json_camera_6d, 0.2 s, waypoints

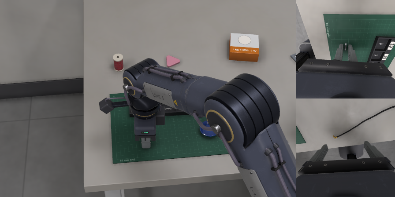R 429 16 1091, 2 64 76, 100 -4 0, 110. L -5 101 1188, 2 64 76, 0 -76 64, 14. Camera 987, -2 -64 -77
{"right": {"position": [0.429, 0.016, 1.091], "rotation": [-0.029, -0.763, 0.645, 0.999, -0.037, 0.001], "gripper": 0.110}, "left": {"position": [-0.005, 0.101, 1.188], "rotation": [-1.000, 0.016, 0.011, -0.005, -0.765, 0.644], "gripper": 0.014}}

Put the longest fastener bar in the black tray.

{"right": {"position": [0.430, 0.016, 1.091], "rotation": [-0.029, -0.764, 0.645, 0.999, -0.037, 0.002], "gripper": 0.110}, "left": {"position": [-0.005, 0.102, 1.190], "rotation": [-1.000, 0.016, 0.011, -0.005, -0.765, 0.644], "gripper": 0.000}}
